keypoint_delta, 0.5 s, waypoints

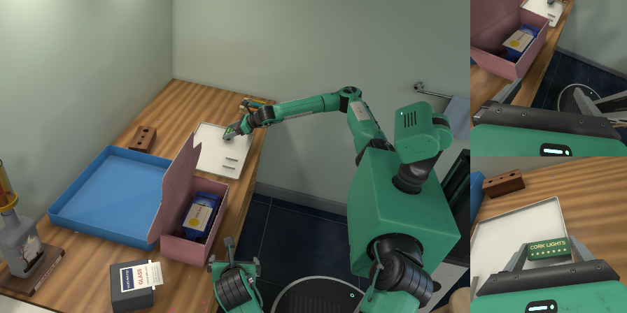R 75 929 1364, -75 63 19, 24 0 97, 87. L 94 852 600, 7 60 80, 100 -7 -4, 110. Base. Camera 995, 7 62 78, 99 -11 0

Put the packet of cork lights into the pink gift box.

R492419424508498481482498477 L500500500 B500500500
